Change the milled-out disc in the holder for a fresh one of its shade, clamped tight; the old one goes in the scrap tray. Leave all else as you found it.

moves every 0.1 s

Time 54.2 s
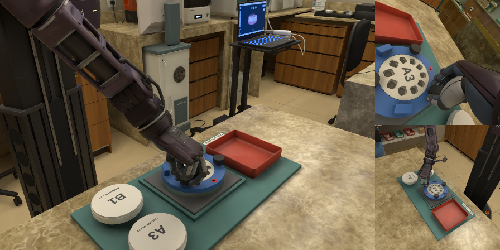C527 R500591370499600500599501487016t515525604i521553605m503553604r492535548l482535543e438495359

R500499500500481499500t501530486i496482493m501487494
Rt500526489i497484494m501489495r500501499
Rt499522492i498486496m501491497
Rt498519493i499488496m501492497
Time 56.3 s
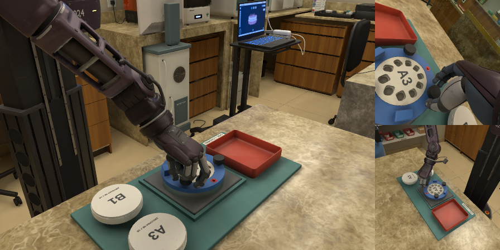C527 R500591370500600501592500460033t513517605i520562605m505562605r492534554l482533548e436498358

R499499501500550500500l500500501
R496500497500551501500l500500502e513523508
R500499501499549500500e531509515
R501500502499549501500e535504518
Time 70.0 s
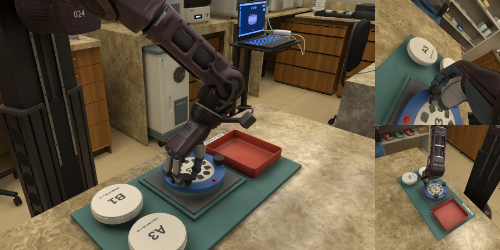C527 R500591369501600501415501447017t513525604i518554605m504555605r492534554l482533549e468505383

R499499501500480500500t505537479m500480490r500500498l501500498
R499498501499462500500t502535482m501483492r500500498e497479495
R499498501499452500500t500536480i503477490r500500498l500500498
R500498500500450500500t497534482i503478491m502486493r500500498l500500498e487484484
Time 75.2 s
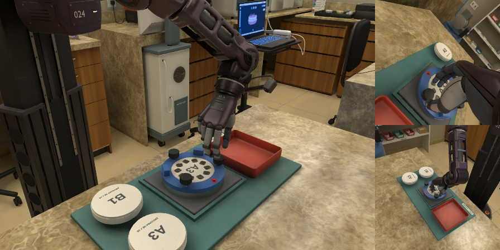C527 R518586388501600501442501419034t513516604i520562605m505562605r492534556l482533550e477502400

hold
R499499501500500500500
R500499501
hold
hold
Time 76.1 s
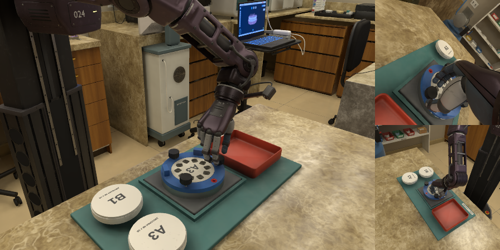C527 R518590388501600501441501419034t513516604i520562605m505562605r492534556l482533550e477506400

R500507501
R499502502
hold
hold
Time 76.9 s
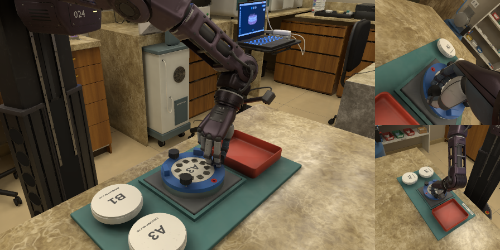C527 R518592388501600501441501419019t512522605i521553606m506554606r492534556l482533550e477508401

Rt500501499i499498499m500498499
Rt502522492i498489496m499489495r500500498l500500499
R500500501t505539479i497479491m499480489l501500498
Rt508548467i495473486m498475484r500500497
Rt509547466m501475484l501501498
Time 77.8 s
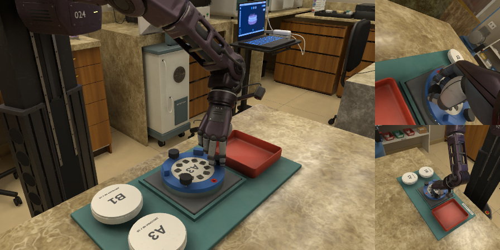C527 R518592388500600501476501403013t515526604i522550605m503553605r492534551l483533546e475504394

R499499499500446500500t501532484i495482492m501482491r500500498e476494461
R499499500500446500500t500528488i495484494m501484493r500500498l500500498e470503458
R499499500501445500500t500525490i494487495m502486494r500501498e463512455
R500499500501446500500t500521492i493490496m502488495l500501499e458515457
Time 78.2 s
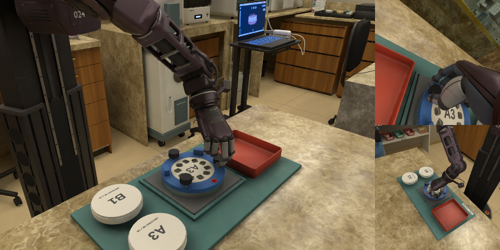C527 R518592388499600501551502414014t514525604i523550605m503553606r492534549l482533544e463505377

R499499499500446499500t500519493i495489496m501488495r500501499l500501499e459512464
R499499499500446499500m500489495r500501499e466505473
R499499499500446499500t500524491i496488495m500487494l500501499e473499480
R499500499500447500500t500528488i495485494m501484493e482494487
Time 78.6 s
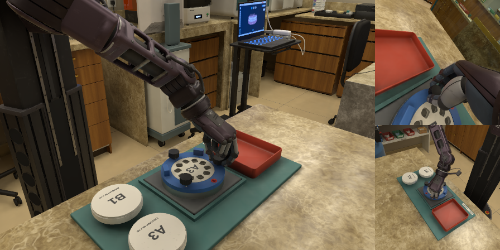C527 R518592388498600501596502474015t514524604i522550606m504553606r492535548l482534543e449508366

R500499499500457499500t501533484i495482492m500482491r499501499e494490495
R500499499500477499500t502534483i495481491m500481490
Rt502535482
Rt502535482i496480491m504480489
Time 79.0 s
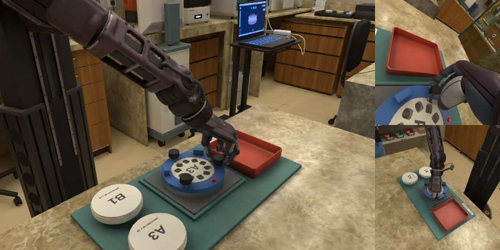C527 R518592389498600501599501513013t514525604i520550605m499551605r491536547l482535543e448505365

Rt501536481m505480488
Rt500530486i497483493m504481489
Rt499513496i499493498m500493497
Rt499500500i500501500m497500500
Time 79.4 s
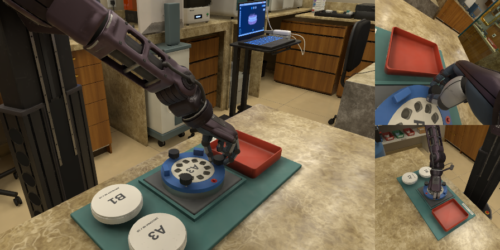C527 R518592388499600501599501513015t515524604i521551606m502552605r491536547l482535543e448505365

R500499499t499498500i499503500m497502500
Rt499496500i499504500m497504500
Rt498492499i500509499m500510499r500498502l500500501
Rt498492500i499509499m503508500r500498505l500498504
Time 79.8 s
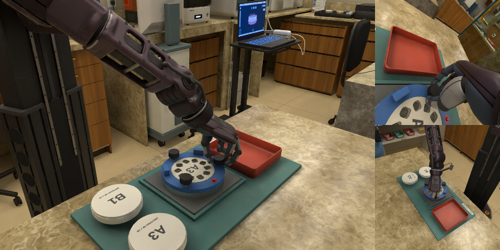C527 R518592388499600500599501513025t514520604i520557606m499557605r491535547l482535543e448505365

Rt498496500i500507499m505505500r501498505l500499503
R500499502499502500500t499500500i500502500l501499505
R499500503499519500500i500499500m503500500
R499500502500539500500r500500502l501499503
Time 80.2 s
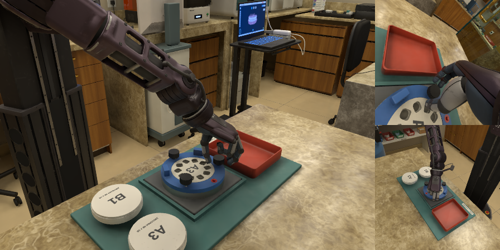C527 R518592388498600500600502503034t513516604i520563605m504562605r492533552l482533548e447508364

R500498499500552499500e499526504
R500498500499553499500r500500502l500500501
R501499502499554499500l500500501
R500500502500554500500r500500501e531506525
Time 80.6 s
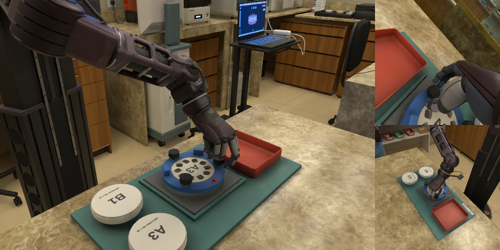C527 R518592388499600501575501433033t513517604i520562605m505562605r492533554l482533550e450518369

R499500502500553501500r500501501e540490531
R499500501499554501500e542482536
R500499501499554501500e542478542
R500498501499554501500e537478545
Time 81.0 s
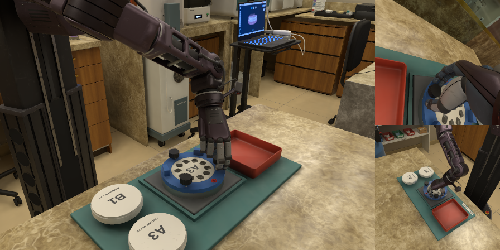C527 R518593388500600502507502400033t513517604i520562605m505562605r492534555l482533550e466512383

R500497500499554500500
R500498500499551500500
R501497501500534500500
R502497502500514499500
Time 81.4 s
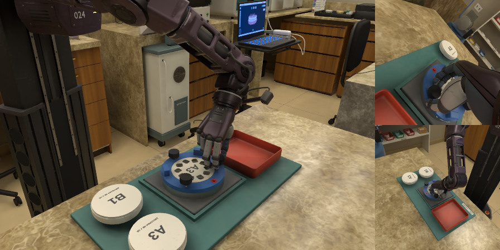C527 R518592388501600501443501418033t513517604i520562605m505562605r492534555l482533550e476509399

hold
hold
hold
Rt500509500i500490500m500495500
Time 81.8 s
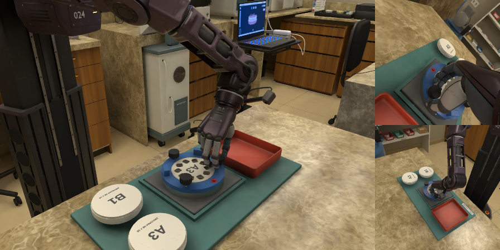C527 R518592388501600501441502419033t513517604i520562605m505562605r492534555l482533550e477509400

R499499502e503498503
Rt500504500i500495500m500495500
Rt500498500i500497500m500495500
Rt501507498i499496499m500497499
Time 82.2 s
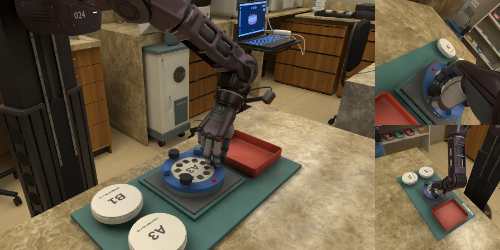C527 R518592388501600501441501419021t513522604i520555605m505556605r492534555l482533550e477508400

Rt503529489i498485495m500488494r500500498l500500498
Rt506544474i496476489m499480488
Rt506540477i496478490m499482490r500500497l501500498
R499499500500490500500t504532484i496482493m498486493l501500498
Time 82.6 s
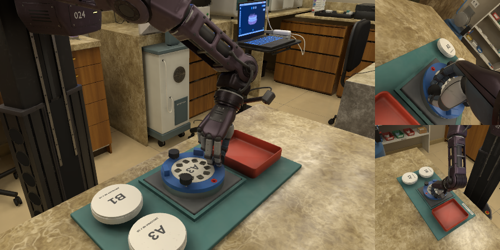C527 R518592388501600501441501419015t512525604i523552605m506554604r492534553l482533548e477509400

R499499499499470500500t505530486i494485494m498486494r499500498e495487484
R497499499499454500500t504527488i494489495m503488495r499500498l500500498e486485469
R497499500500447500500t503525489m502490496r500500498l500500498e483489465
R498499499501446500500t500524490i497487495m502491496r500500498e480490465
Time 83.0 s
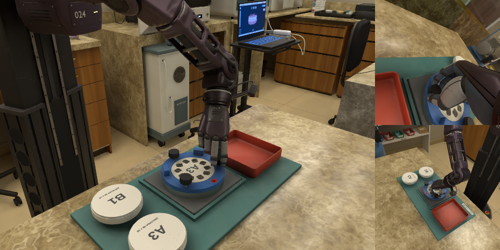C527 R518592388500600501493501400015t515525604i522552605m503553604r492534551l482533546e473503391

R499499500501446501500t499520492i496489496m502493497r500500498l500500498e472498460
R499500500500446500500t499518494i496491497m502494498r500500498l500501498e462511454
R499499500500445499500t498516495i497491497m501495498r500501498e457518455
R499499499500446499500t499517494m501493497e458513462
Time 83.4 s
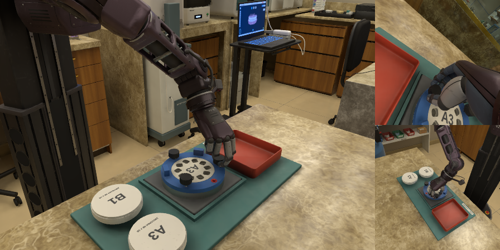C527 R518592388499600501565502424016t514525604i521553605m504554605r492534548l482533544e459506374

R499499499500446500500i497490496l500501499e462509470
R499500499499446500500t499520492i497489496m501491496r500501499
R498500499500446500500t499525489i497487495m500489495e482494487
R499499499500456499500t499529486i497485494m499487494l500501500
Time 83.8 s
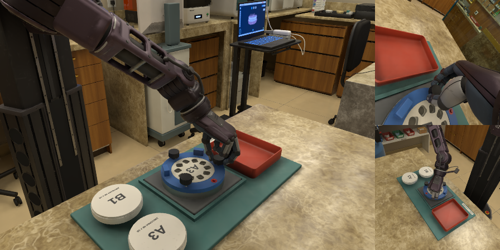C527 R518592388497600500600503492016t515525604i520553605m505555604r492535547l482534543e448507365

R500499499500476498500t500531485i497483493m499485493r499501500
Rt500532484i497482493m500484493
hold
Rt499530486i498483493m500486494
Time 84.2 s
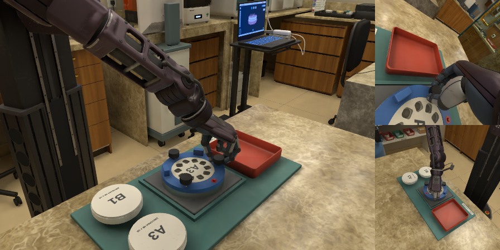C527 R518592389499600500599501513016t515526604i518553605m505554604r491536547l482535543e448504365

Rt498524490i499486495m499489496
Rt499510497i500495498m500496498e498501499
Rt500499500i500501500m501501500e496503498
Rt500497500i499503500m501503500
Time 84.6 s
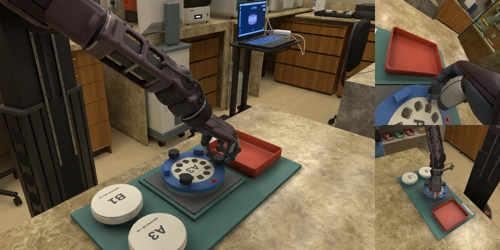C527 R518592388499600500599501513019t516524604i520554605m505556605r491536547l482535543e448505365

Rt499496500i499505500m500505500
Rt498493500i499506500m500507500r500500502l500500502
Rt497493500i500506500m500504500r500498505l500498504
Rt498496500i501503500r500499503l500499503
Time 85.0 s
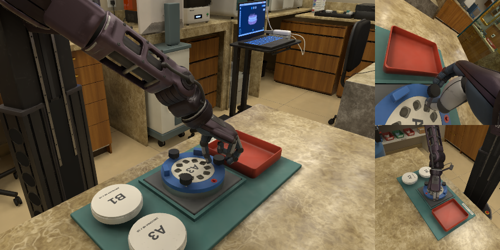C527 R518592388499600500599501513032t514517604i519561605m505562605r491535550l481534546e447505364

R500499502500502500500r501498503l501498504
R499500502500519501500r501498503l501499503
R499500501500539501500
R499499500499551499500r500500502
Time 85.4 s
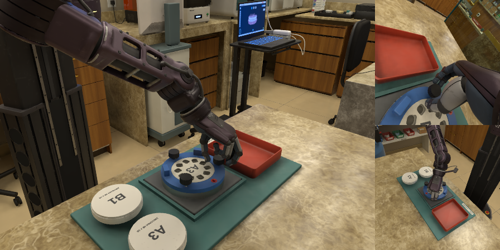C527 R518592388498600501597502476033t513516604i520562605m505562605r492533554l482533549e445511364

R500498501499554499500l500500501e513521513
R501499502500554499500e524512519
R501500502500554500500r500501501e533501525
R500500502499553501500e538490530
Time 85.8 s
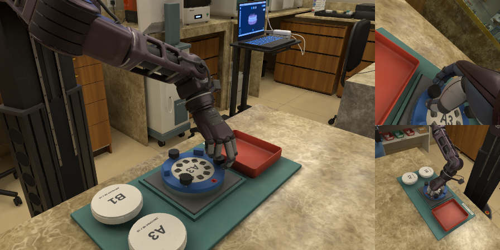C527 R518592388499600502552502415033t513516604i520562605m505562605r492534555l482533550e453517371

R499499501499553501500e542483536
R499499501499554500500e540478540
R500498501499554500500e539479546
R500498501499554501500
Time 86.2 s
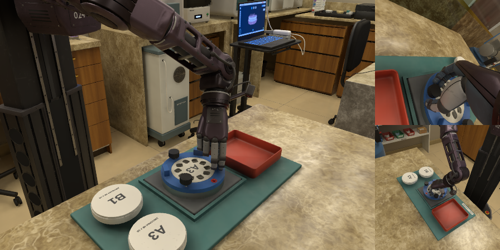C527 R518592388500600502478502402033t513516604i520562605m505562605r492534555l482533550e470510387

R500497501499551501500
R501497502500534500500
hold
hold
